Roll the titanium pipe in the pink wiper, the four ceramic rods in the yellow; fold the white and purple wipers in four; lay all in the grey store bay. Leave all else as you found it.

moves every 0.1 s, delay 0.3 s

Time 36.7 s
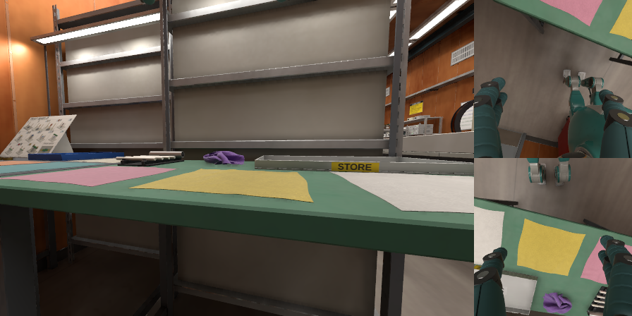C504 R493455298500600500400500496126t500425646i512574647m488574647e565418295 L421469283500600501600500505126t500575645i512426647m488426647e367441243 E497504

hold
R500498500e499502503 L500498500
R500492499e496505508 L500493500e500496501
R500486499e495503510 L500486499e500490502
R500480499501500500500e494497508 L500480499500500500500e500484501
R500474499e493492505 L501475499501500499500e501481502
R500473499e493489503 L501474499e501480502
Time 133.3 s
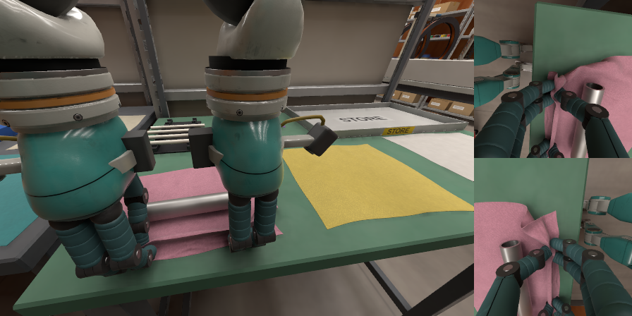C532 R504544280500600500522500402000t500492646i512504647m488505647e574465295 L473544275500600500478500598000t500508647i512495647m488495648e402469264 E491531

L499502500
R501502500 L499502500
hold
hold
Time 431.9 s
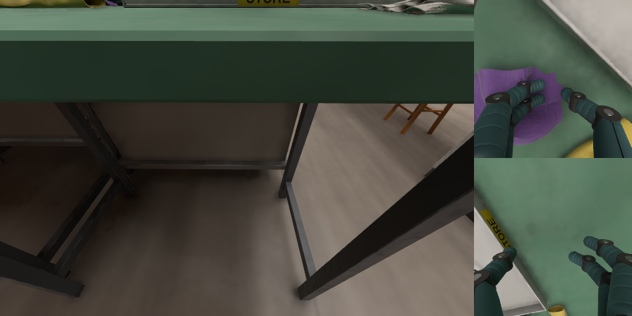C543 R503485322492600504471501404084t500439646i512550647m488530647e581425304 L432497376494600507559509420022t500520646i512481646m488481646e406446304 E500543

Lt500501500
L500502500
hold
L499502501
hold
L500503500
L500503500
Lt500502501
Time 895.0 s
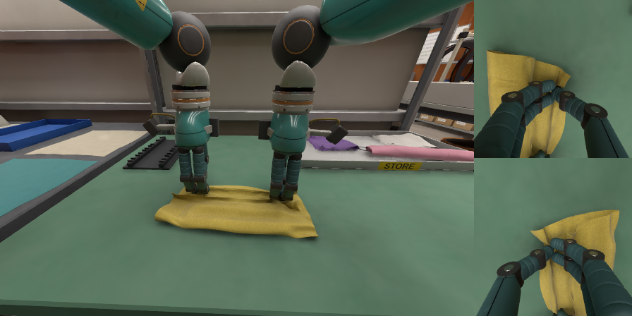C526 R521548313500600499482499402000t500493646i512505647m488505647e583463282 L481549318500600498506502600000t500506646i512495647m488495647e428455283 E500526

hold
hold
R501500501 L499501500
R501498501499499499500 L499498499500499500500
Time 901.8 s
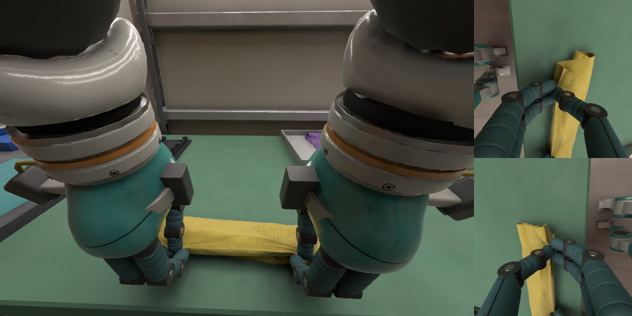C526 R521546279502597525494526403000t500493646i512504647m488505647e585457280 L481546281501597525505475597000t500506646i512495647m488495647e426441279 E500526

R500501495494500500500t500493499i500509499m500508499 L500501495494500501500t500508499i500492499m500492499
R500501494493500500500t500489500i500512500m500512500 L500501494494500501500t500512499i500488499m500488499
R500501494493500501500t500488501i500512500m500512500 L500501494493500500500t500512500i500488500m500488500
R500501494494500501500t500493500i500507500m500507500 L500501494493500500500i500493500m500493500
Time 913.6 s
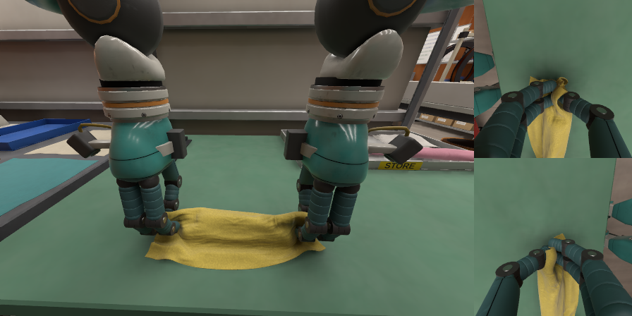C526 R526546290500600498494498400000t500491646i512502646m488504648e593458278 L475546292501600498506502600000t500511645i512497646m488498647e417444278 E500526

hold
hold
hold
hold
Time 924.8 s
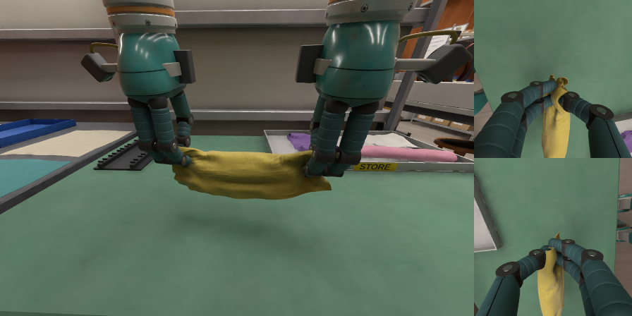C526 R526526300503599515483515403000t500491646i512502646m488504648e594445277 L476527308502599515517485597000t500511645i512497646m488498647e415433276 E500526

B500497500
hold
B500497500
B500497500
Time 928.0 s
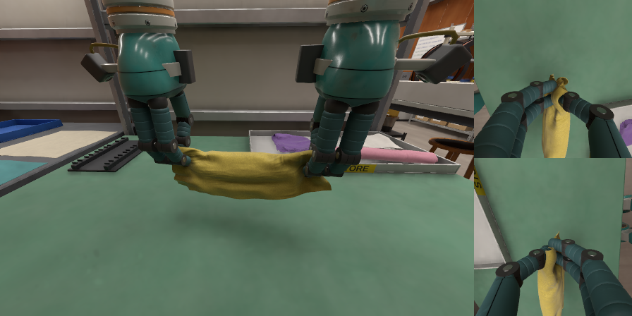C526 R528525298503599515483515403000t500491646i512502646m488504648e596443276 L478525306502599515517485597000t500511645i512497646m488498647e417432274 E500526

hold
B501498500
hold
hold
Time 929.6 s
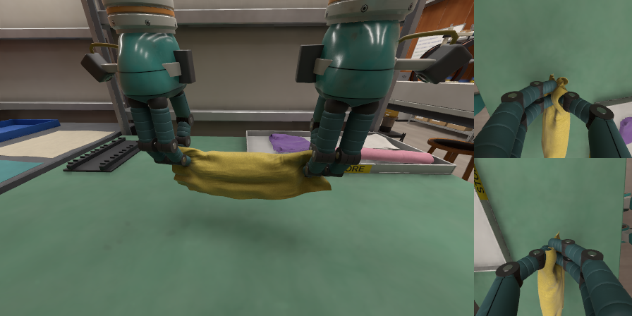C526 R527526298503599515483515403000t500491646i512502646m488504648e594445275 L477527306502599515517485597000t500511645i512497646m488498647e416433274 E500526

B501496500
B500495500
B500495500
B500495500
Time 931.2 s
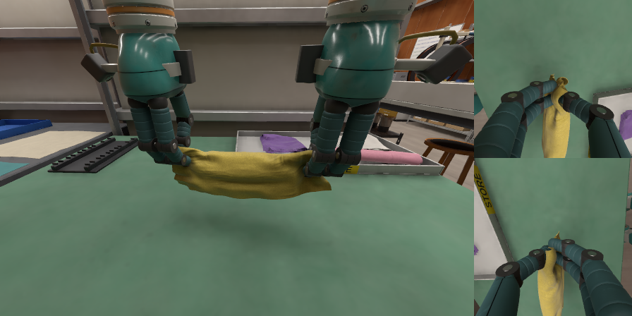C526 R523527294503599515482515403000t500491646i512502646m488504648e591446271 L473528302502599515518485597000t500511645i512497646m488498647e412434271 E500526

B501495500
B501496500
B501496500
B500496500
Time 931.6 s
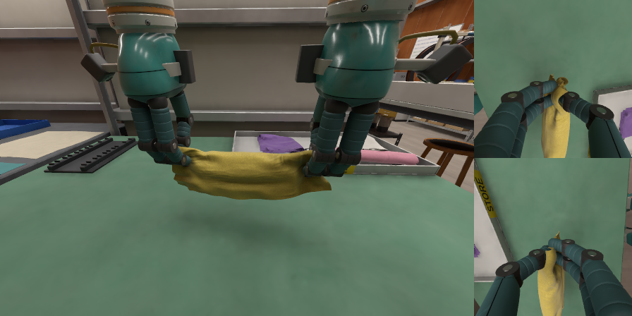C526 R527525299503599515484515402000t500491646i512502646m488504648e596444277 L477526306502599515516485598000t500511645i512497646m488498647e417432274 E500526

B500496500
B500496500
B501497500
B501497500
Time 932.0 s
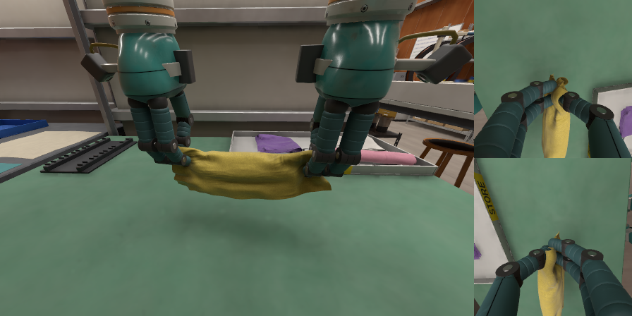C526 R527525299503599515483515403000t500491646i512502646m488504648e595443276 L477525307502599515517485597000t500511645i512497646m488498647e416432276 E500526

B500497500
hold
B500498500
hold
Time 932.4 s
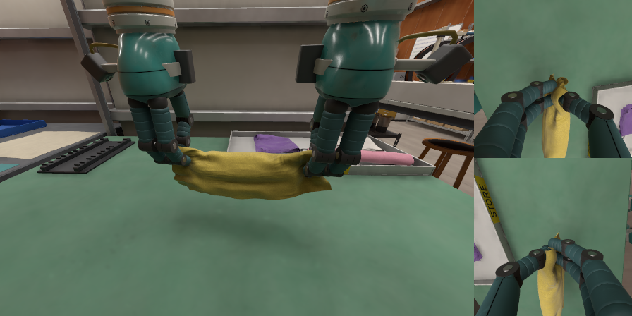C526 R526524299503599515482515403000t500491646i512502646m488504648e594443275 L476525308502599515518485597000t500511645i512497646m488498647e415431276 E500526

hold
hold
hold
B500499500
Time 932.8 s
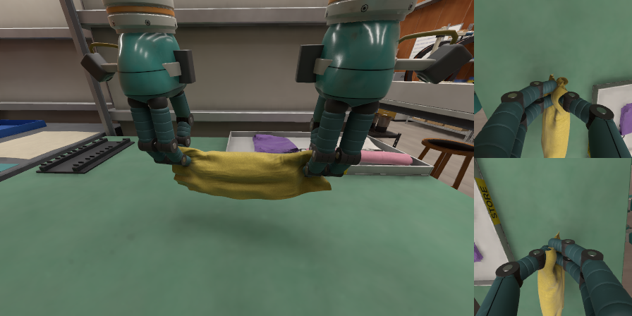C526 R525528299503599515483515403000t500491646i512502646m488504648e593446276 L475528307502599515517485597000t500511645i512497646m488498647e414434275 E500526

hold
hold
B500499500
B500498500
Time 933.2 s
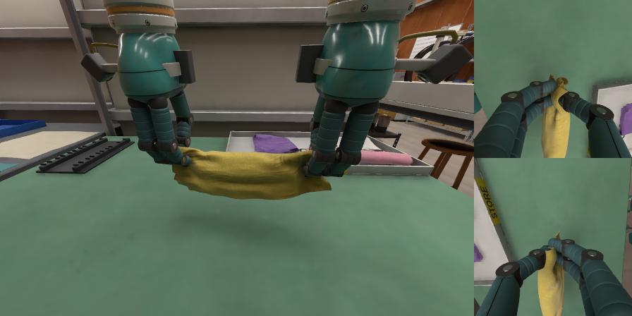C526 R525528299503599515483515403000t500491646i512502646m488504648e593446276 L475528307502599515517485597000t500511645i512497646m488498647e414434275 E500526

B501498500
B501498500
B500497500
B500497500
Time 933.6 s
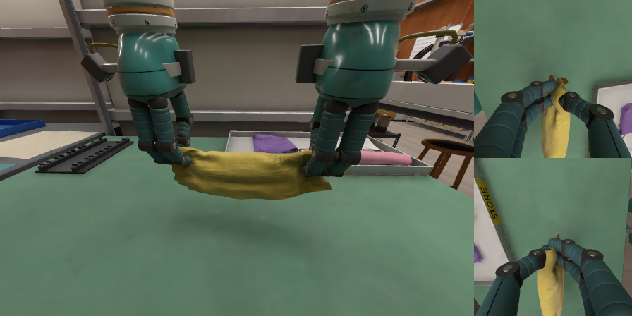C526 R525528299503599515483515403000t500491646i512502646m488504648e593446276 L475528307502599515517485597000t500511645i512497646m488498647e414434275 E500526

B500497500
B500496500
B501496500
B501496500
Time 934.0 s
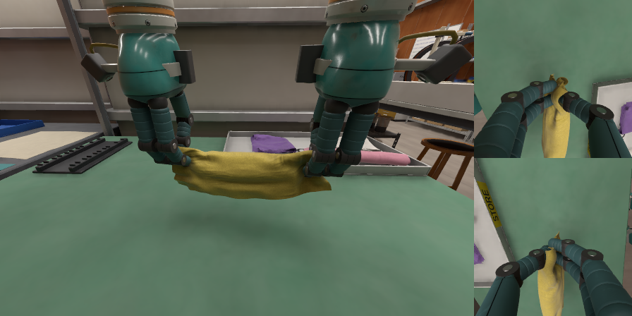C526 R523527301503599515482515403000t500491646i512502646m488504648e590445278 L473527309502599515518485597000t500511645i512497646m488498647e412434278 E500526

B501496500
B500495500
B500495500
B500495500
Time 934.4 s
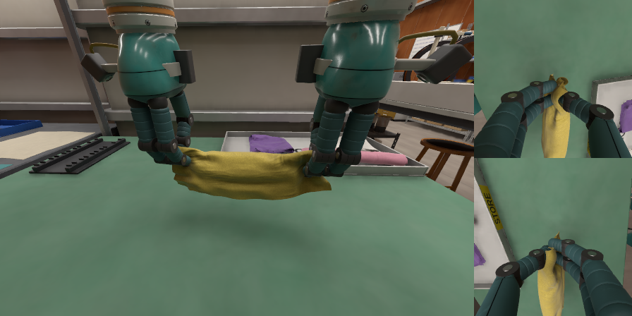C526 R526523299503599515483515403000t500491646i512502646m488504648e593442276 L476524307502599515517485597000t500511645i512497646m488498647e415430275 E500526

B501495500
B501495500
B501495500
B501495500
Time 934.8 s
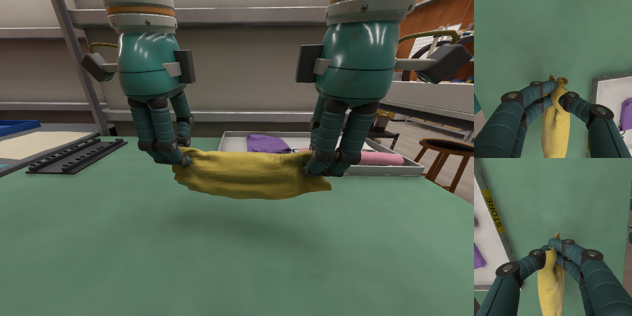C526 R529530296503599515483515403000t500491646i512502646m488504648e597448273 L479530304502599515517485597000t500511645i512497646m488498647e418437272 E500526

B500494500
B500494500
B501495500
B501495500
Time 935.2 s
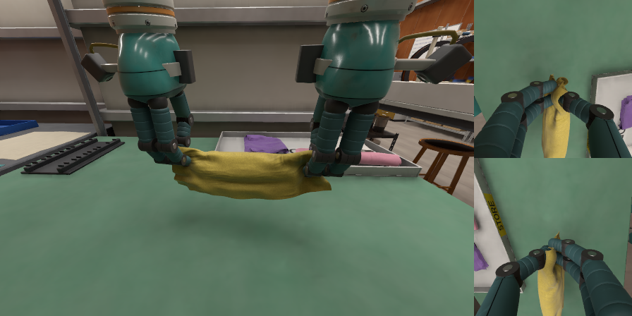C526 R528528298503599515483515403000t500491646i512502646m488504648e595446275 L478528306502599515517485597000t500511645i512497646m488498647e416435274 E500526

B501495500
B500495500
B500495500
B501495500
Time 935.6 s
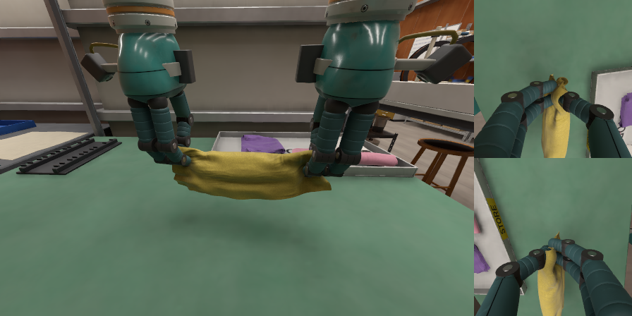C526 R525532296503599515482515403000t500491646i512502646m488504648e592450273 L475532305502599515518485597000t500511645i512497646m488498647e414438273 E500526

B501495500
B500495500
B500496500
B501496500
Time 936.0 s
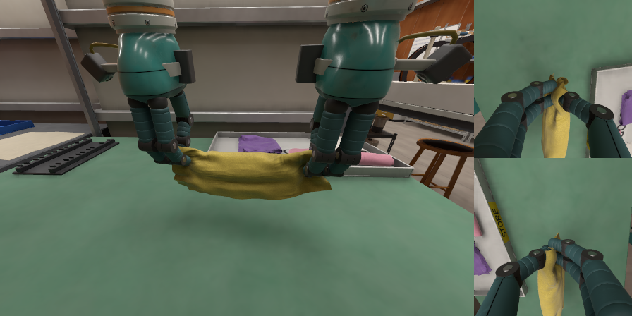C526 R525532296503599515482516403000t500491646i512502646m488504648e592450273 L475532305502599515518485597000t500511645i512497646m488498647e414439274 E500526

B501496500
B500497500
B500497500
B500497500
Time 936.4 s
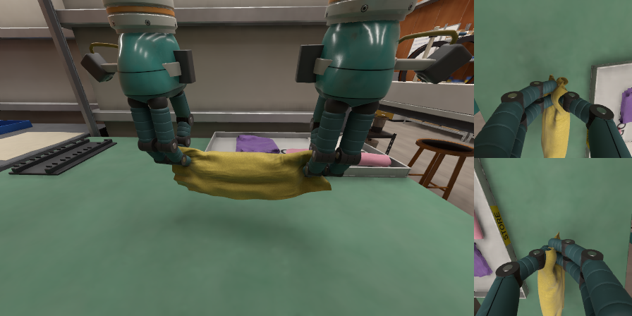C526 R526524300503599515483516403000t500491646i512502646m488504648e594443277 L476525308502599515517485597000t500511645i512497646m488498647e415431276 E500526

B500497500
hold
B501498500
hold
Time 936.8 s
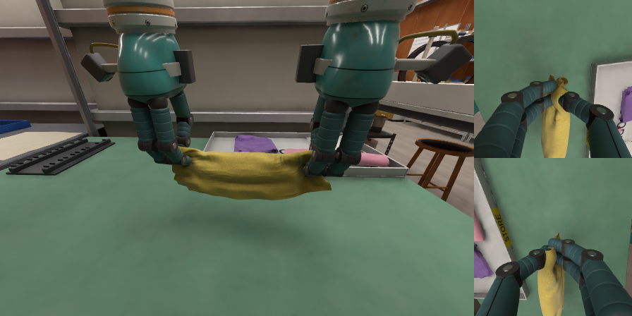C526 R525527299503599515481515403000t500491646i512502646m488504648e592446274 L475528307502599515519485597000t500511645i512497646m488498647e414434277 E500526

hold
B500499500
hold
hold
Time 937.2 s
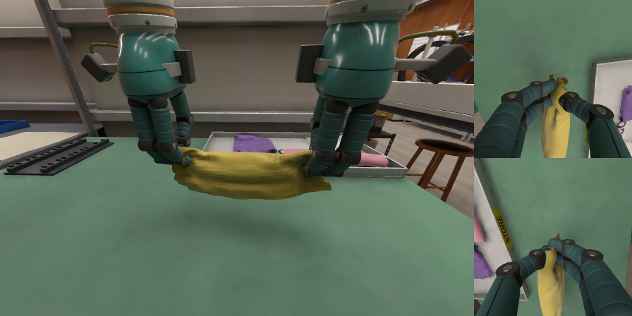C526 R529526298503599515484515403000t500491646i512502646m488504648e597445276 L479527306502599515517485597000t500511645i512497646m488498647e418433274 E500526

hold
B500499500
B500497500
B500497500
B500496500
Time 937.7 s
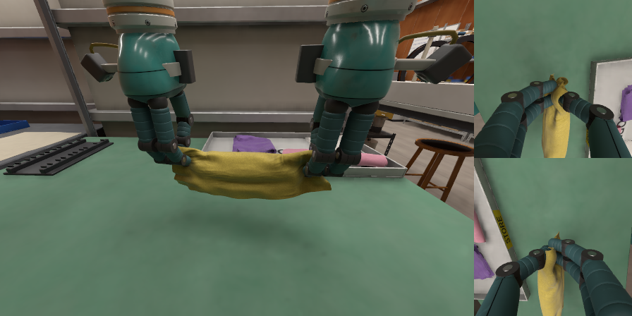C526 R529526298503599515484515403000t500491646i512502646m488504648e597445276 L479527306502599515517485597000t500511645i512497646m488498647e418433274 E500526

B501496500
B501496500
B501495500
B500495500
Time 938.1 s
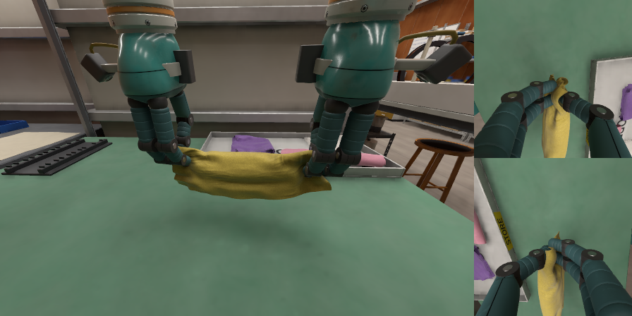C526 R527528300503599515483515403000t500491646i512502646m488504648e594446277 L477528308502599515517485597000t500511645i512497646m488498647e416434276 E500526

B500495500
B501495500
B501495500
B500495500
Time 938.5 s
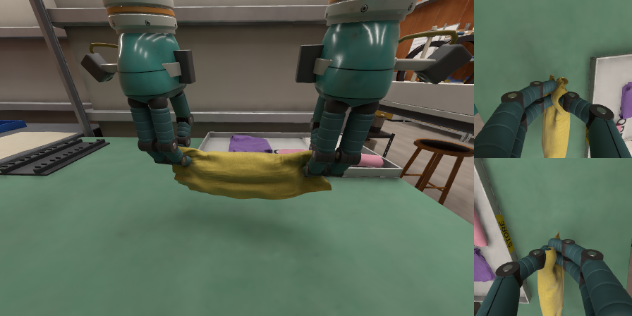C526 R527528300503599515483515403000t500491646i512502646m488504648e595446277 L477528308502599515517485597000t500511645i512497646m488498647e416434276 E500526

B500495500
B501496500
B501497500
B500497500
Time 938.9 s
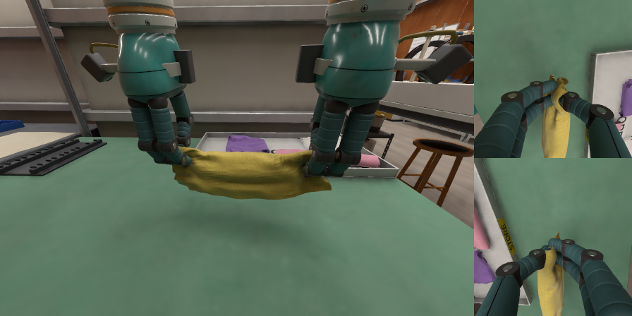C526 R527525298503599515483515403000t500491646i512502646m488504648e594444275 L477526306502599515518485597000t500511645i512497646m488498647e416432275 E500526

hold
B500498500
hold
hold
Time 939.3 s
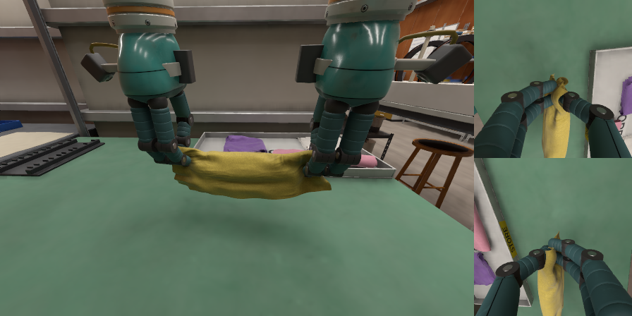C526 R529524300503599515482515403000t500491646i512502646m488504648e596443276 L479525308502599515518485597000t500511645i512497646m488498647e418431277 E500526

hold
hold
hold
hold
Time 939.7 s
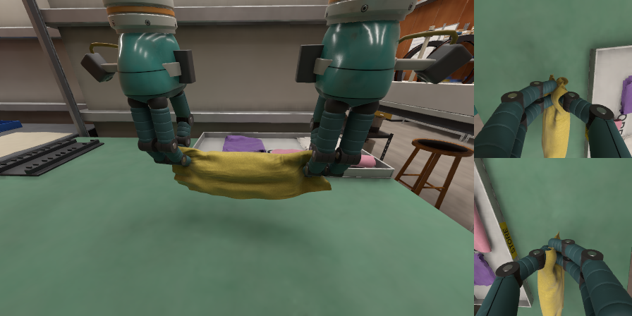C526 R529524300503599515482515403000t500491646i512502646m488504648e596443277 L479525308502599515518485597000t500511645i512497646m488498647e417431277 E500526

hold
R500499504 L500499504
R500499508501500500500 L500499508501500500500
R500499512502500500500 L500499511502500499500
R501499514502500500500 L501499514502500499500
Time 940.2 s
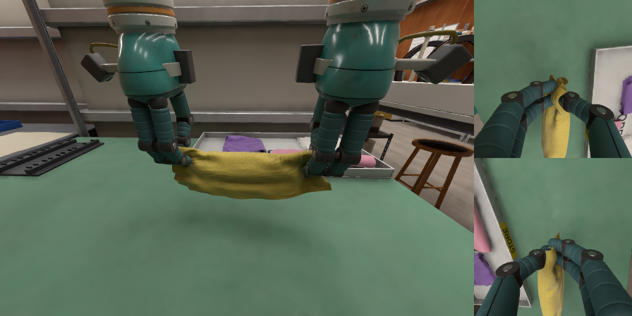C526 R529524300503599515482515403000t500491646i512502646m488504648e596443277 L479525308502599515518485597000t500511645i512497646m488498647e417431277 E500526

R501499515502500500500 L501498516502500499500
R500499516503500500500 L501498516502500499500
R500499516503500500500 L500499515503500499500
R500499516502500499500 L500499515
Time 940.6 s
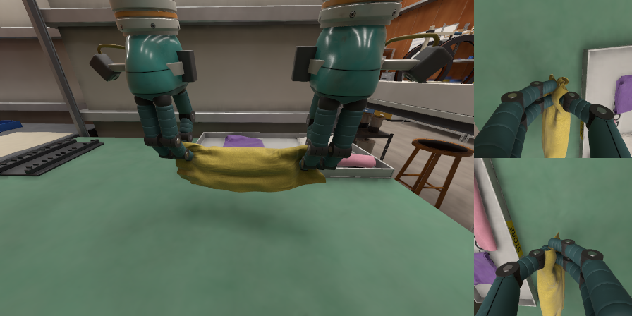C526 R529524305503599517482517403000t500491646i512502646m488504648e596443277 L479525313503598517518483597000t500511645i512497646m488498647e418432278 E500526

R500499516502500499500 L500499516502500500500
R500500515502500500500 L500500516502500500500
R500500515502500500500 L500500515502500499500
R500500516502500500500 L500499516502500499500
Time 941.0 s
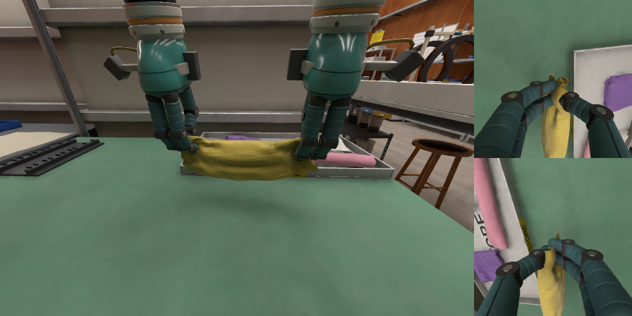C526 R529524312504598520483521404000t500491646i512502646m488504648e594444278 L479524320504598520518479596000t500511645i512497646m488498647e418434279 E500526

R500500516502500500500 L500499516502500500500
R500500515502500500500 L500500515502500500500
R500500515502500500500e494499502 L500500515502500499500
R500499516502500500500 L500500516502500499500i500516492
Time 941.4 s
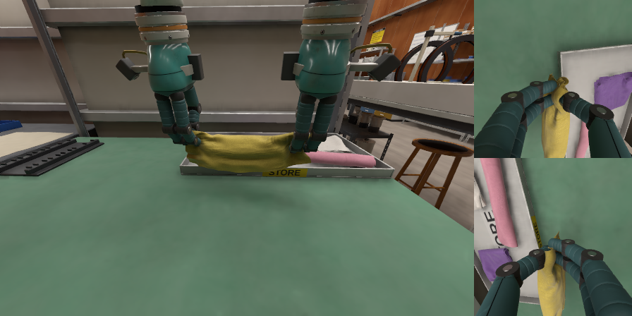C526 R529524319504597523483523404000t500491646i512502646m488504648e593445279 L479524327504597523517477596000t500511645i512497646m488498647e419436280 E500526

R500499516502500500500 L500500516502500500500
R500501515502500499500 L500500515502500500500
R500500516 L500500515
R500499516502500500500 L500499515502500499500
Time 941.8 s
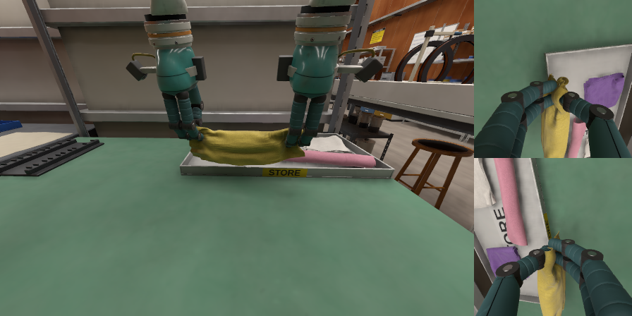C526 R529524326504597525483526405000t500491646i512502646m488504648e591446280 L479524334505597525517474595000t500511645i512497646m488498647e421438281 E500526

R500500515502500500500 L500499515
R500500515502500500500 L500499516502500500500
R500500516502500500500 L500500516502500500500e508502503
R500500516503500500500 L500501516503500500500
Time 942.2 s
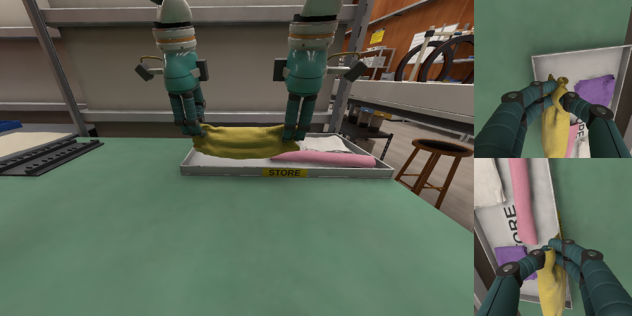C526 R529524333505596528483528406000t500491646i512502646m488504648e589447281 L479524341505596528517472594000t500511645i512497646m488498647e423441282 E500526

R500500515 L500501515503500499500
R500501515502500499500 L500501515503500499500
R500502516503500499500 L500501516
R500502516503500500500 L500502515502500500500
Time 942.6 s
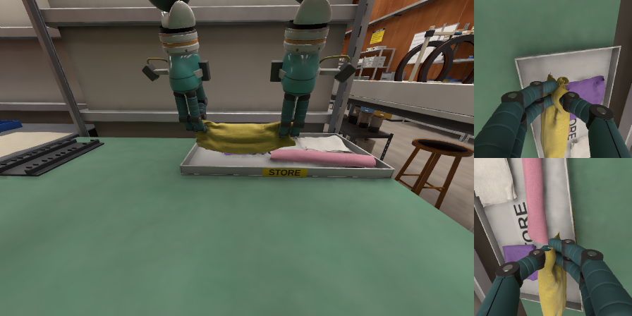C526 R529524340505595530483531406000t500491646i512502646m488504648e586449283 L479524348505595530517469594000t500511645i512497646m488498647e425442284 E500526

R500502515503500500500 L501502515503500499500
R500502515503500500500e491501503 L500502515503500499500
R500504515503500499500 L500504515503500500500
R500505514 L500506514503500500500
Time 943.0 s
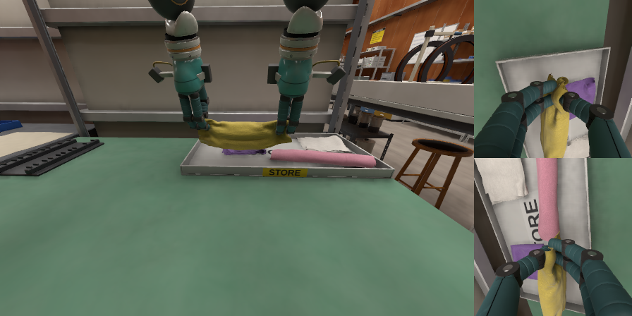C526 R529525347506594534484534407000t500491646i512502646m488504648e584451284 L479525355506594533517466593000t500511645i512497646m488498647e428445285 E500526

R500510512502500500500 L500510512
R499511510 L500511510501500499500
R500510506 L500509506
R500506504501500500500 L500506504501500500500
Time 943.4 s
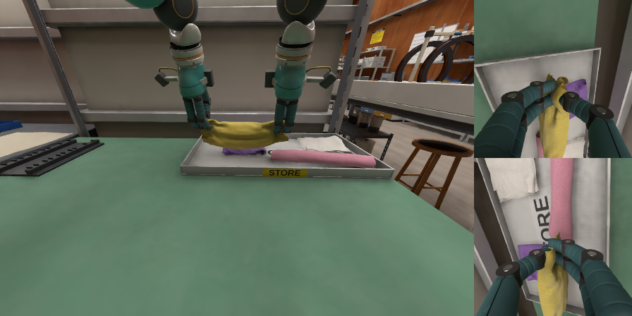C526 R529527354507593537484538409000t500491646i512502646m488504648e579454286 L479528362506593537517462591000t500511645i512497646m488498647e431451287 E500526

L500503502
hold
hold
R500500500
